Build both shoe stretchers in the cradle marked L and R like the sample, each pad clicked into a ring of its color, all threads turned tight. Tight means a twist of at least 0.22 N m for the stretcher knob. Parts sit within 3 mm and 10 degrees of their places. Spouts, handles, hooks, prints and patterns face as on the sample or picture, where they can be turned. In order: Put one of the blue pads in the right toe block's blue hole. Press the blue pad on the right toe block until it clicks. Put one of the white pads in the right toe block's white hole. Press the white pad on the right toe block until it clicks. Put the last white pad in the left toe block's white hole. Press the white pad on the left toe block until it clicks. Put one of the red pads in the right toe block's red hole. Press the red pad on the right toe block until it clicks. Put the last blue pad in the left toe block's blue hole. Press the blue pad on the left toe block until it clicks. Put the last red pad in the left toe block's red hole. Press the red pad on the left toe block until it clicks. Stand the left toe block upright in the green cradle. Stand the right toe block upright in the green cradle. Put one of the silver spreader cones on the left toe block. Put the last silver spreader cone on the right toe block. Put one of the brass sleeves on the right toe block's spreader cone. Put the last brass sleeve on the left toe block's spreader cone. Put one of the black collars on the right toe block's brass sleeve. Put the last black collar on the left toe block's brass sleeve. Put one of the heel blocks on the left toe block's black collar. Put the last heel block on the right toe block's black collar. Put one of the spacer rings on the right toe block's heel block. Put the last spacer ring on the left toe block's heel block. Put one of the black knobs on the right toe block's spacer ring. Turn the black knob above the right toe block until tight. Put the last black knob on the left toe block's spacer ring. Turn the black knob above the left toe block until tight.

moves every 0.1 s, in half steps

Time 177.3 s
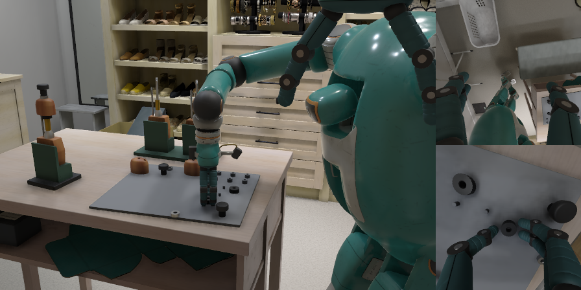C518 R497609486499600501507501400033t500474645i512524646m488525646e514540557 L539519353500600500412500548126t500575645i512426647m488426647e604490334

Rt500505500i500495500m500496500
hold
Rt500505500m500496500
Rt500505500i500495500m500496500
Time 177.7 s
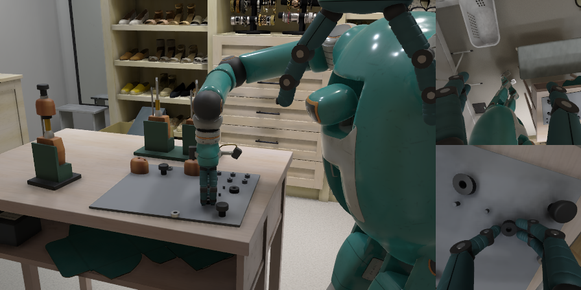C518 R497609486499600501507501400025t500479646i512520646m488521646e514540557 L538519353500600500412500548126t500575645i512426647m488426647e604490334

Rt500505500i500496500m500496500
Rt500505500i500496500m500496500
Rt500501500i500495500m500496500
Rt500503499i500498500m500499500
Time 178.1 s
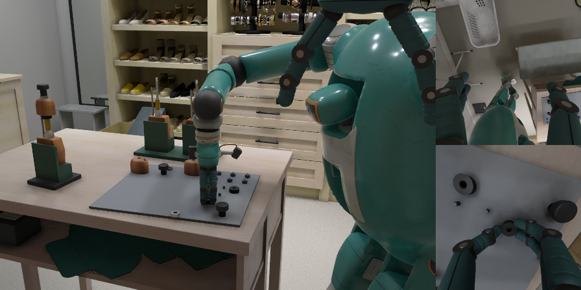C518 R497609486499600501507501400020t500481646i512517647m488518647e514539557 L538519353500600500412500548126t500575645i512426647m488426647e604490334

Rt500508497i500495498m500496498
Rt500513495i500493497m500493497
Rt500514495i500491497m500491497
Ri500491497
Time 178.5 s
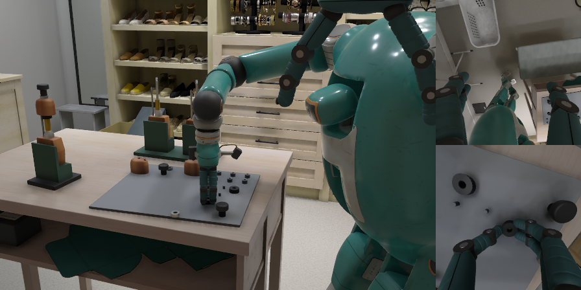C518 R497609486499600501507501400017t500483645i512516646m488518646e514540557 L538519353500600500412500548126t500575645i512426647m488426647e604490334

Rm500491497
hold
Ri500490497
R500496500
R500486500501500498500
R496464505e496472507
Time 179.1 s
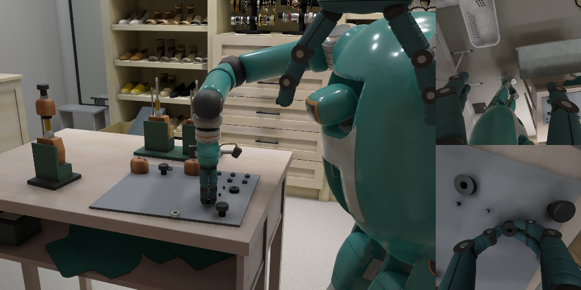C518 R497609486500600501507501400016t500483645i512516646m488518646e514539557 L538519353500600500412500548126t500575645i512426647m488426647e604490334

R492442512
R487428525
R481424540
R475424553
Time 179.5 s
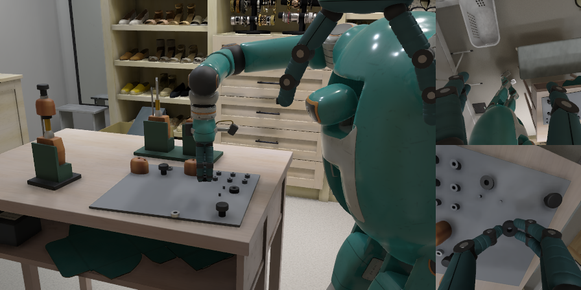C518 R494593492500600501507501400016t500483645i512516647m488518646e514529562 L538519353500600500412500548126t500575645i512426647m488426647e604490334

R471426560
R466430563
R465434567
R464438571
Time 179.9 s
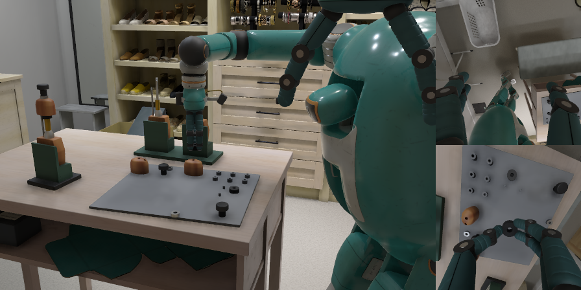C518 R487578506500600501507501400016t500483645i512516647m488518646e519520572 L538519353500600500412500548126t500575645i512426647m488426647e604490334

R461440574
R461442574
R462446577
R462448579e526468528
